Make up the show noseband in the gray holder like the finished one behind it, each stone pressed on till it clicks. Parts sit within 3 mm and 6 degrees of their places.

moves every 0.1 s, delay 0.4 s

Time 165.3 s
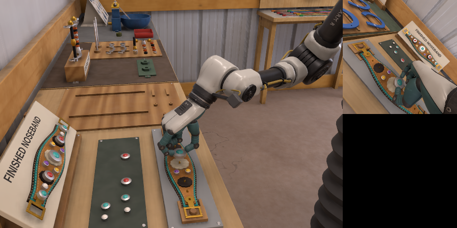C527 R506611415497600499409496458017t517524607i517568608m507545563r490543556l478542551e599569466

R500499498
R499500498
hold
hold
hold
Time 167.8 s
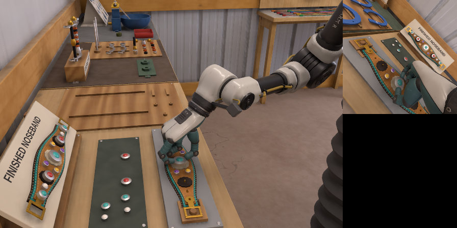C527 R506617414497600498410496457017t516524607i518568608m507545563r490543556l478542551e600571462

R501507499
R501500500
R501499500
hold
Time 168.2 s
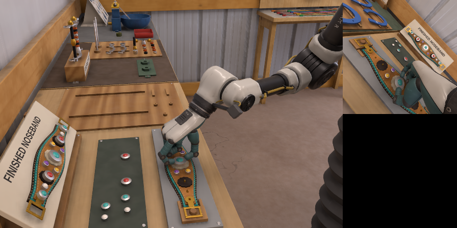C527 R506618414495600498410495457018t516524606i519568607m506545563r490543557l478541551e600571462

R501500499
hold
hold
Rt502513495i502487494
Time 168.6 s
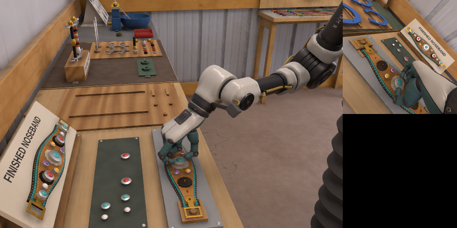C527 R506617414497600498410497457017t516524607i518567608m507545563r490542556l478541551e600571462

Rt500499500i500499500
Rt500497500i500502500
Rt499495500i499504500
Rt500494500i499507500m500499503r500499502l500499501
Rt500498500m500500506r500497503l501497503
Rm500500506r500498506l501498505
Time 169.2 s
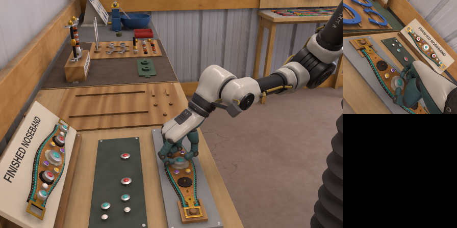C527 R506617414497600498410496457017t516524607i518567608m507545563r490542556l478541551e600571462

Rt501501500i499501500m500500506r500499504
R500494499m500499505r500500503
R500486499m500499504r500500502l500501503
R492483496m500500503r500500502
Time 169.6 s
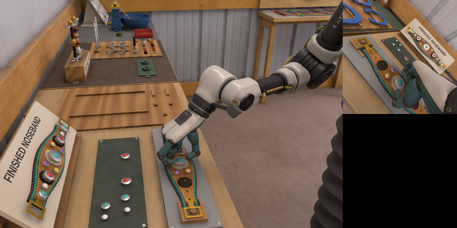C527 R506618414497600498410497457025t515519607i517574608m507544567r490540558l478539553e600571462

R478486490r500500502l500500503
R464492484t500502499i500497499r500500503
R454496479t501509497i502490496m500500498r500501500l501500500
R450501478t500503499i501496499m499500500r500500501l501500500
